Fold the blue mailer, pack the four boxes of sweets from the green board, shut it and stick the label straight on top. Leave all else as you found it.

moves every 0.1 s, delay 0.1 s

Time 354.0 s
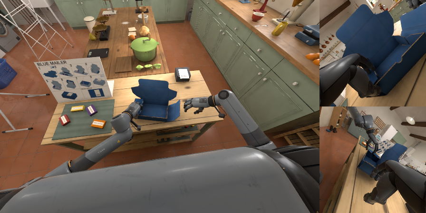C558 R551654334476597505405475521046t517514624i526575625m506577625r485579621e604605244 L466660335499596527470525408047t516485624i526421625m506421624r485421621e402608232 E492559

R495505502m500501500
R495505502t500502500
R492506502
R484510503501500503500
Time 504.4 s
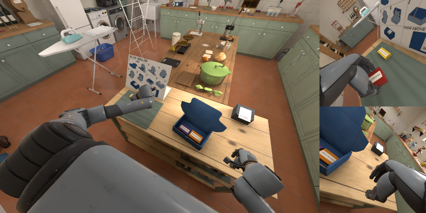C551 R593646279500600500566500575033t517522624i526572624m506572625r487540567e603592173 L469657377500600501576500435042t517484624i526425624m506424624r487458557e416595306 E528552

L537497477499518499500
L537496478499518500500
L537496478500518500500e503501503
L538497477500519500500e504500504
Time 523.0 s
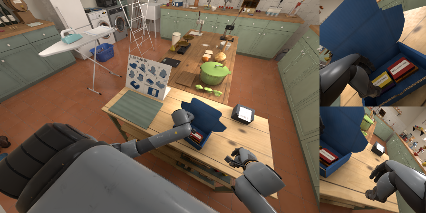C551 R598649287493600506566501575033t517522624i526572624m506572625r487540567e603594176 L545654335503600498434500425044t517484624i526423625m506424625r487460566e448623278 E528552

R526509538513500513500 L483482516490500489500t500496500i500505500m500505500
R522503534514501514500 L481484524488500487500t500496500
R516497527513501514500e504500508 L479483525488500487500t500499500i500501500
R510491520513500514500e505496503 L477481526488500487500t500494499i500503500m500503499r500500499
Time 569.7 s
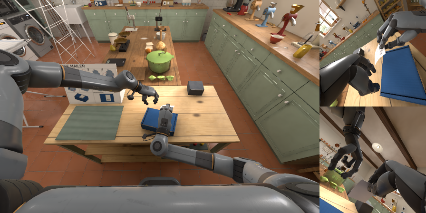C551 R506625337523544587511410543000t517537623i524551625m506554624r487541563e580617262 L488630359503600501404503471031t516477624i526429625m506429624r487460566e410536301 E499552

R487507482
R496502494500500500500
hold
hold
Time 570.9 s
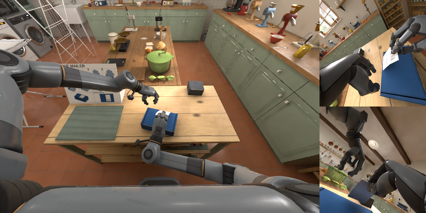C551 R504630335524543587522410539000t517537623i524551625m506554624r487541563e573620259 L488630359503600501404503471031t516477624i526429625m506429624r487460566e410536302 E499552

hold
hold
hold
R499507499500500502500
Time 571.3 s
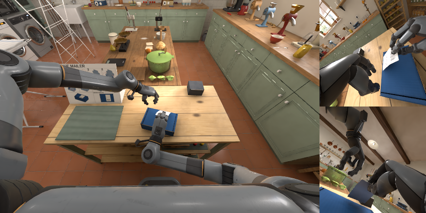C551 R504630335523543587522411539000t517537623i524551625m506554624r487541563e573620259 L488630359503600501404503471031t516477624i526429625m506429624r487460566e410536302 E499552

R499514497500499503500
R498518493
R498520491
R498521491500500499500
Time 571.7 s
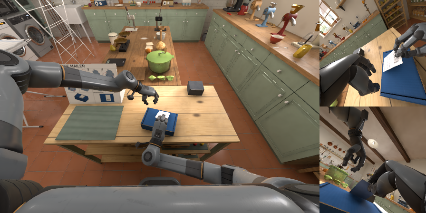C551 R503637333522544587524411539000t517537623i524551625m506554624r487541563e571621257 L488630359503600501404503471031t516477624i526429625m506429624r487460566e410536302 E499552

R498521492500500498500
R498518494499500498500
R499513496
R500507498500500499500
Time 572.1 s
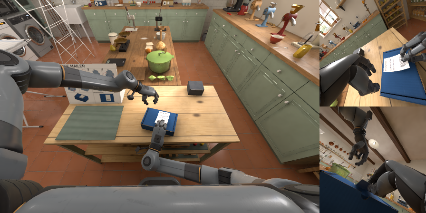C551 R503645330523544587522411539000t517537623i524551625m506554624r487541563e569622255 L488630359503600501404503471031t516477624i526429625m506429624r487460566e410536302 E499552

hold
hold
hold
hold
L520509491
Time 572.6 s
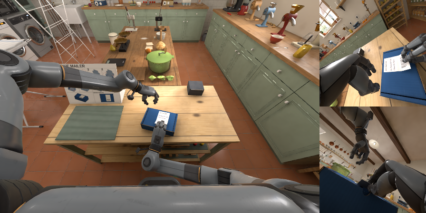C551 R502645330523543587521410539000t517537623i524551625m506554624r487541563e569622255 L488630359503600501404503471031t516477624i526429625m506429624r487460566e410536302 E499552

L539518483
L547523481500500501500
L544523483
L529525488500500500500
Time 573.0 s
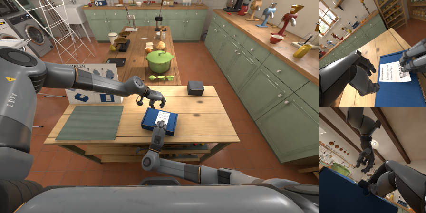C551 R502645330523543587521410539000t517537623i524551625m506554624r487541563e569622255 L504637353502600501404502471031t516477624i526429625m506429624r487460566e421540308 E499552

L511526494
L502520498
L499512500
L500508500
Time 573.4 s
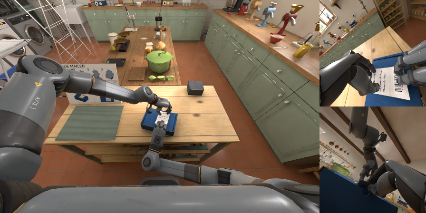C551 R503645330523543587521410539000t517537623i524551625m506554624r487541563e569622255 L509647350502600501404502471031t516477624i526429625m506429624r487460566e424547309 E499552

L501508499
Rt500502500i500498500m500499500 Lm500500501
Lt501499500
hold
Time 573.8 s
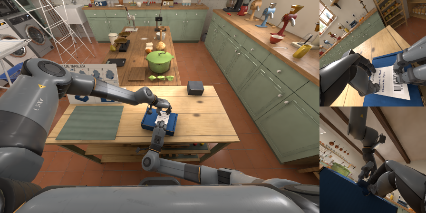C551 R503645331523543587521410539000t517537624i524551625m506554624r487541563e569622255 L509648351502600501404502471032t516478623i526429625m506429625r487460566e425547310 E499552

Rt500503499i500497499m500499500 Lt502499500
Rt500503499i500498499 Lt502498500
R500499500t500501500i500499500
R500498500t500499500i500501500m500501500
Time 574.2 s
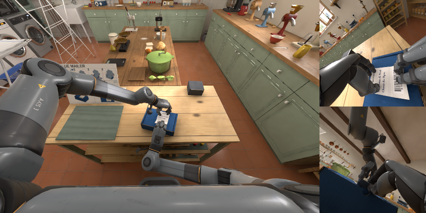C551 R503645331523543587521410539000t517536624i524551625m506553624r487541563e569622255 L509648351502600501404502471032t516478623i526429625m506430624r487460566e425547310 E499552

R500497500t500499500i500502500m500502500 Lt502497500
Rt500498500i500503500m500503500
R499498496t500498499i500504500m500504500
R498497492t500495499i501507500m500506500r500500501e502500500
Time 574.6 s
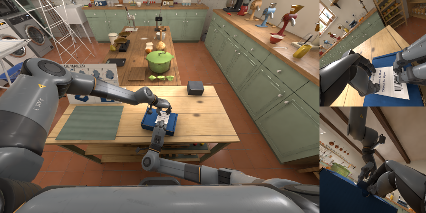C551 R503644330523543587521410539005t517533624i524553625m506555624r487541563e569622255 L509648351502600501404502471032t516478623i526429625m506430624r487460566e425547310 E499552

R496498487i501509500m500505500r500499502
R494499483t500499499r500499502 L499506500
R492499476t500500499m500502500r500500502 Lt498497500
R492499475499499500500e497503485 Lm500499500
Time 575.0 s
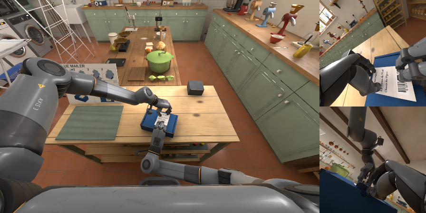C551 R501644324523543587521410539017t518528624i525562625m506561624r487540565e569622253 L509647350502600500404502471031t521477624i526430625m506429625r487460566e425547309 E499552

R493499482t499501499r500500501e498503487 L498507501t495497500
R496499490 Lt494497500
Lt494498500
R498500496t498502499 Lt494499500
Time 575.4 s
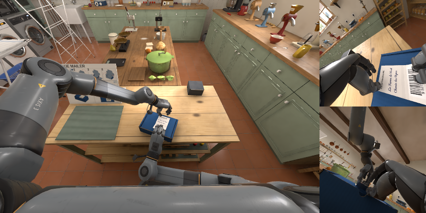C551 R500644321523544587521410539017t518528624i525562625m506562624r487540566e568623251 L509647350502600500404501471030t520476624i526429625m506429625r487460566e425547310 E499552

R498500497 L498506502t493499500
R499500500t499502500 L498501501
R501501504t500502501 L499496499t494501500
L499493488500503499500t497502501
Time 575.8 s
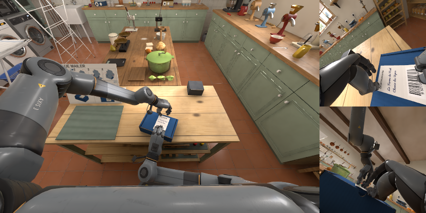C551 R500644320523544587521411540015t516530623i525562625m506562624r487540566e568623250 L509647350502600500404502471029t513475623i526429625m506429625r487460566e424546309 E499552

Rt501501500 L496493476500506500500t502502500
L493495468500507500500t504502500
L493499468500506500500
R500500500 L495505480500504500500
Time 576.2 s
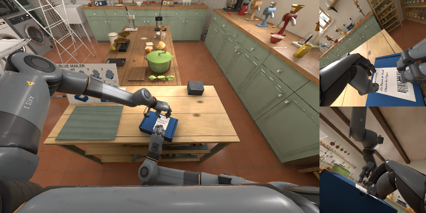C551 R500644320523544587521411540014t517532623i525562625m506562624r487540566e568623250 L507645339502600501402502479031t516477624i526429625m506429625r487460566e419543307 E499552

L498509493
L500509498
L501508500
L500507499
